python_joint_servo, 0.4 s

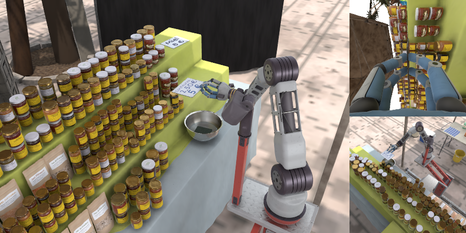R joints -45 26 120 128 67 26, 610 577 357, -2 100 -1, 0 -1 -100, 0, tips 18 -6 146, 18 7 146, -18 7 146, -18 -6 147. Torso joints 406. Base. Camera -741 -138 1313, 66 45 -60, 54 -84 -3
arm.servo_j([-0.778, 0.454, 2.096, 2.236, 1.167, 0.459])
arm.gripper.move(0.000)
arm.move_thumb(0.018, -0.006, 0.146)
arm.move_index(0.018, 0.007, 0.146)
arm.move_middle(-0.018, 0.007, 0.146)
arm.move_ring(-0.018, -0.006, 0.147)
torso.move(0.406)
base.move(0.000, 0.000, 0.000)

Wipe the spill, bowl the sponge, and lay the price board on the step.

arm.servo_j([-0.778, 0.454, 2.097, 2.237, 1.169, 0.459])
arm.move_thumb(0.018, 0.013, 0.135)
arm.move_index(0.018, -0.019, 0.130)
arm.move_middle(-0.018, -0.019, 0.130)
arm.move_ring(-0.018, 0.023, 0.129)
base.move(0.111, -0.001, 0.001)
